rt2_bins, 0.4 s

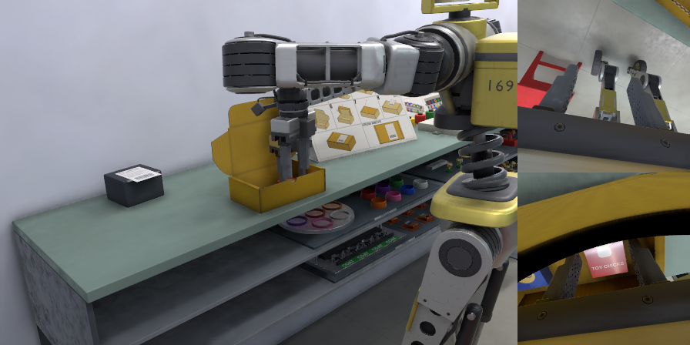R 454 21 43, 0 0 -100, -29 -96 0, 56. L 320 201 137, 0 0 -100, 0 -100 0, 60. Base. Camera -286 1100 487, 59 -74 -31, -80 -60 -7

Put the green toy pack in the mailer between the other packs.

0 109 97 173 128 127 139 124 128 128 128 128 128 128 116 128 128 128
